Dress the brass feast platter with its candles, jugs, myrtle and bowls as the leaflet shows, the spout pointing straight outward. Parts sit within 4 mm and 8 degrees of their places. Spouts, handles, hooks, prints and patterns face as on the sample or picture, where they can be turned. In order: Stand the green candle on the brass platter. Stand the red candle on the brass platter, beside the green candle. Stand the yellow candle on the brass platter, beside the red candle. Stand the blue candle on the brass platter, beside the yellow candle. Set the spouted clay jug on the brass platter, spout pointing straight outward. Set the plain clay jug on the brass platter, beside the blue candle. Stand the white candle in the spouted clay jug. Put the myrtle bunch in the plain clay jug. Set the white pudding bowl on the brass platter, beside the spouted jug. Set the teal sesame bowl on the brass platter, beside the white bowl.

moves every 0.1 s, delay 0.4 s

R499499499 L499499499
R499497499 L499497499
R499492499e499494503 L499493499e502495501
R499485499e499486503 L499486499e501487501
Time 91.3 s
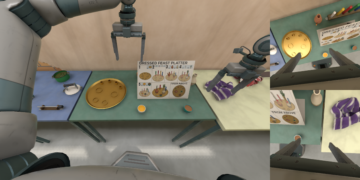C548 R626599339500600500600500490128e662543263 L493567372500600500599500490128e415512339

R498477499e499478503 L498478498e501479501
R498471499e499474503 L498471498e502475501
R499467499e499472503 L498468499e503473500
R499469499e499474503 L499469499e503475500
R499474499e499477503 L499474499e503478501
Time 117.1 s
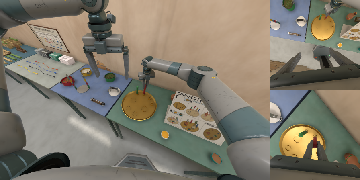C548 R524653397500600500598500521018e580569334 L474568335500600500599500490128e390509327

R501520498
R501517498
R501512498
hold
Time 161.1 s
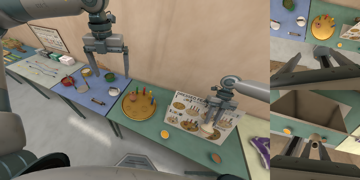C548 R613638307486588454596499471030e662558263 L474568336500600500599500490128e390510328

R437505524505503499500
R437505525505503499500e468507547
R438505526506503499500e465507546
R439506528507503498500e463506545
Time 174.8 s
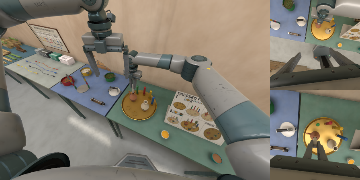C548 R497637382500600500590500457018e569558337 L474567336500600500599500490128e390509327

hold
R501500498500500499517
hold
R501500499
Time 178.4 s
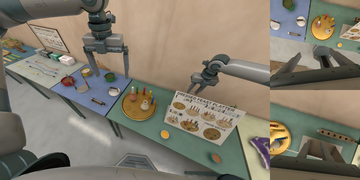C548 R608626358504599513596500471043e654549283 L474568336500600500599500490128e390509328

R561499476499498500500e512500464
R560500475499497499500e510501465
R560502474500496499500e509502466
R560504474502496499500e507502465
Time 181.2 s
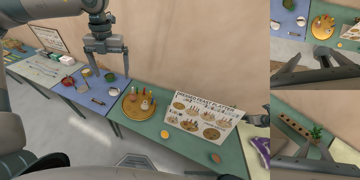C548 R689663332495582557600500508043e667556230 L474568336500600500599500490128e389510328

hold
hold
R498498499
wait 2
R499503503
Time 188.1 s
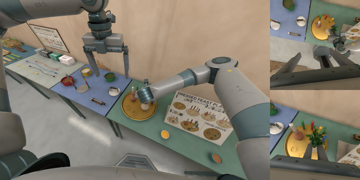C548 R523640358514582556597500476018e593557333 L474567336500600500599500490128e390509328

R500510498
R500518498
R501522499e496514499
R501521498
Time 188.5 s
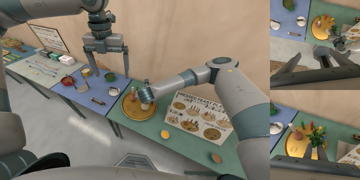C548 R523640358514582556597500476018e593557332 L474567336500600500599500490128e390509328

R500516499
R501511498
hold
hold
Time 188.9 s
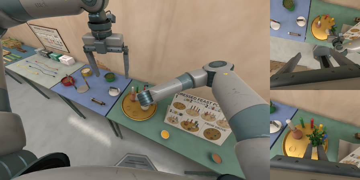C548 R523647358514582556597500475018e592562332 L474568336500600500599500490128e390509328

hold
hold
R501501499500500499524
hold
hold
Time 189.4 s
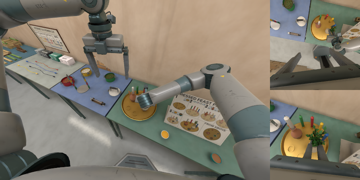C548 R523651358514582556597501476018e592565332 L474568336500600500599500490128e390510328

hold
R499495496
R498490491
R497482484
R495474477e496486504
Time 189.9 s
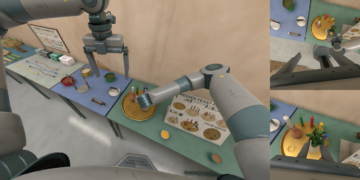C548 R523651358514582556597500476042e591565332 L474568336500600500599500490128e390510328

R497474473499500501500
R502481470497501501500
R512496467493503502500
R523511461488504503500
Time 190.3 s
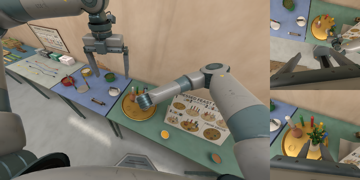C548 R522648356514582556597500476042e591564332 L474568336500600500599500490128e390510328

R533523454484505504539e538514484
R537528450483506505500e545515480
R538530449483506505500
R537530449482506506500
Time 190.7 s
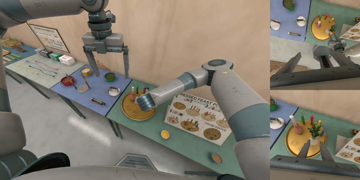C548 R523641346514584553597500475042e592561333 L474567336500600500599500490128e391509328

R537530449482506506500
R537530449482506507500e555515461
R535530450483506507500e551512460
R533529453484506507500
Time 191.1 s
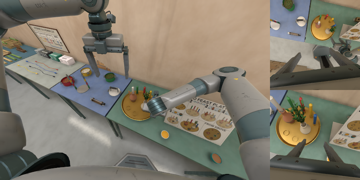C548 R535650329512593535595500468081e606567326 L474568336500600500599500490128e390509328

R527526461487505505500
R518521475492503503500
R509515486496501502500
R503508495
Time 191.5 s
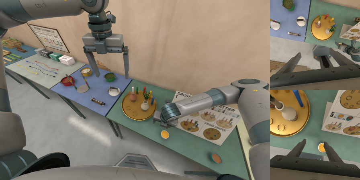C548 R548662312505599513592500461081e625573313 L474568336500600500599500490128e390509328

R500503498499500500500
hold
hold
hold
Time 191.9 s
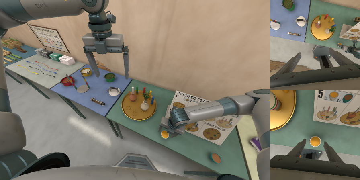C548 R555670301500600501590500457081e635576303 L474568336500600500599500490128e390510328

hold
hold
hold
hold
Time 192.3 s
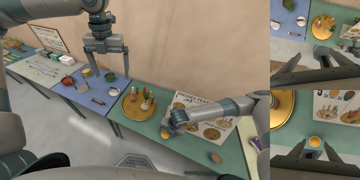C548 R555671301500600500590500457081e635577303 L474568336500600500599500490128e390510328

R499507499
R499516499
R500522499
R500522499e497511499
R500514499
hold
R500501499
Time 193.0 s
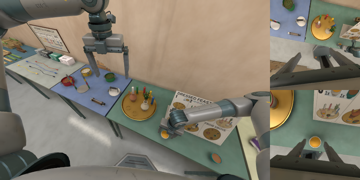C548 R555674301500600500590500457081e635578302 L474568336500600500599500490128e390509328

R500500499500500500460
R500500499500500500460
R500499499500500500460
R500499499500500500490
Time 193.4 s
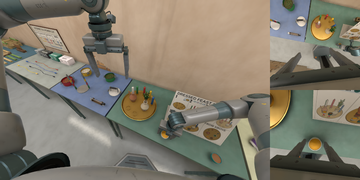C548 R555679301500600500590500457081e634582302 L474568336500600500599500490128e390510328

R500499499500500500490
R499499499500500500490
hold
hold
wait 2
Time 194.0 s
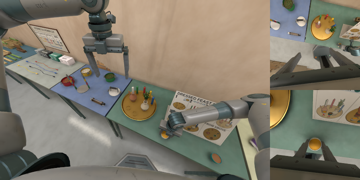C548 R555679301500600500590500457054e634582302 L474568336500600500599500490128e390510328

R500492499
R500484499
R500475500
R497471501
R488475509501501500500e491484515
R477483518501502500500
R464492529
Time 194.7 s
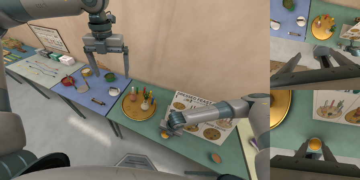C548 R555677301500600500590500457054e634581302 L474568336500600500599500490128e390510328

R455497536500502500500
R449500540501503500500
R448500540501503500500e448504533
R449501540502503500500e448502530
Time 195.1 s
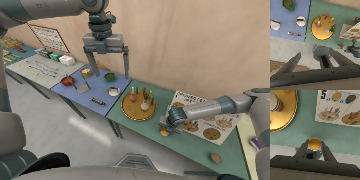C548 R551669304500600501590500456054e632576307 L474568336500600500599500490128e390510328

R449500540502503500500e449501527
R449501540e449503523
R449501540501503500500e449503520
R450502541
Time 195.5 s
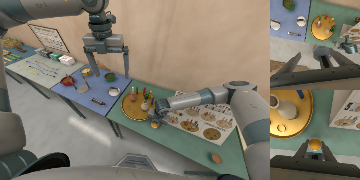C548 R535669317501600500588499453054e615577318 L474568336500600500599500490128e390509328

R450502541501503501500
R451502541501503501500
R451501541500503501500
R454502540500502501500e448503507
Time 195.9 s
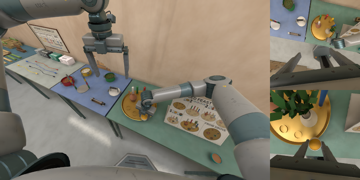C548 R517669332502600501587499451054e597578328 L474568336500600500599500490128e390509328

R458504536500502501500e452503504
R469507527
R481509517501501501500
R492507508
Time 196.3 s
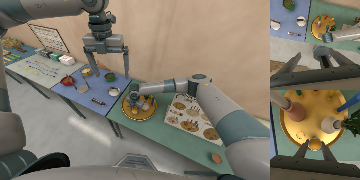C548 R499671347501600501585499447054e578580332 L474568336500600500599500490128e390509328

hold
hold
hold
hold
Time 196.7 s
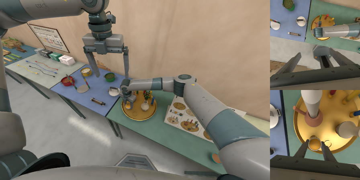C548 R486673358501600500584499446054e564581333 L474568336500600500599500490128e391509327

hold
hold
hold
R502498499
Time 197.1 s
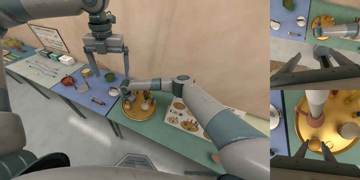C548 R485674359500600500584500446054e563582333 L474568336500600500599500490128e390509328

hold
hold
hold
R501501499
R502504500
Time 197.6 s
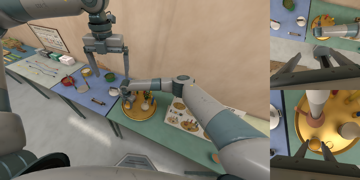C548 R486674359500600500584500446054e563582333 L474568336500600500599500490128e390509328

R502507499
R501508499
R501509499
R500508499
R501505499
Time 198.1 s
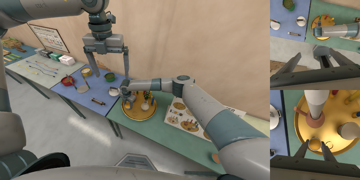C548 R486675359500600500584500446054e563582332 L474568336500600500599500490128e391509328

hold
R501501499
hold
hold
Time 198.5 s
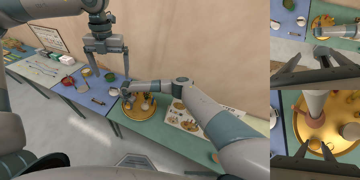C548 R486678359500600500584500446054e562585332 L474568336500600500599500490128e390509328

R501501499500500501515
hold
hold
R501499499500500500500
R501494498
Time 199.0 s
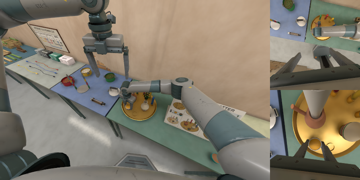C548 R486679359501600500584500446054e562585332 L474568336500600500599500490128e390509328

R500487498
R501479498
R503475498e505484505
R511476492501500499500
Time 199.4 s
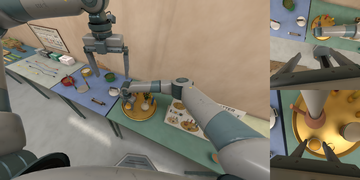C548 R486679359500600500584500446069e563585331 L474568336500600500599500490128e390509327

R523480482502500498500
R536487471503500498500
R547491464504499498500
R553495460504499497512e550493494
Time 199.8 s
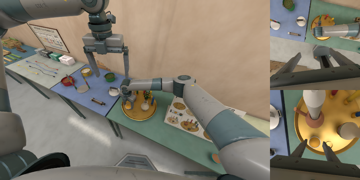C548 R487672359500600500584500446069e564582333 L474568336500600500599500490128e391509328

R555496458503499497500e551494491
R556498459502499498500e551495488
R556498460501499498500e552496485
R558499461501499499500e553497481
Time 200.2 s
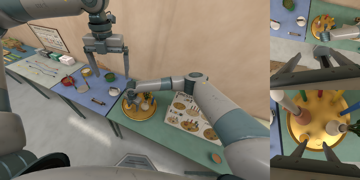C548 R499668349502600505584500446072e576578333 L474568336500600500599500490128e391509328

R558499461500499499500e554497478
R558500461499498500500e556496474
R558500462498498500500e556495470
R558500463498498500500e557493466
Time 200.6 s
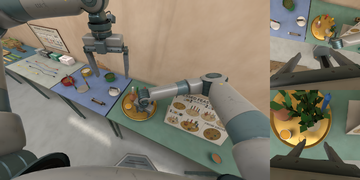C548 R519667335505600508585501447081e595575329 L474568336500600500599500490128e390509328

R558500463497499500500
R558500463497499501500
R558500463498498501500
R558500463498498501500e554488445
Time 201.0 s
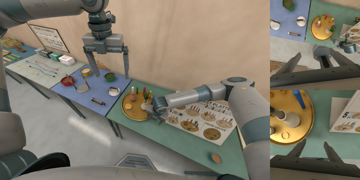C548 R539667322504600508586501449081e615574320 L474568336500600500599500490128e390509328

R557501463e550485443
R557500463498499500500
R557500463498498500500
R557500463
